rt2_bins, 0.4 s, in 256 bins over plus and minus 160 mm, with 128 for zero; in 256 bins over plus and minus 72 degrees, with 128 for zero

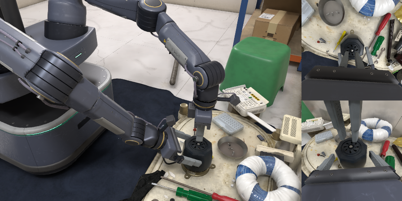R 622 46 143, 70 51 -50, 59 -81 0, 110. L 639 59 207, 0 0 -100, 30 -95 0, 20. Camera 784 -571 790, -37 72 -58, 89 46 0

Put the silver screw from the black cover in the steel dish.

0 128 128 127 128 128 128 37 128 128 128 128 128 128 210
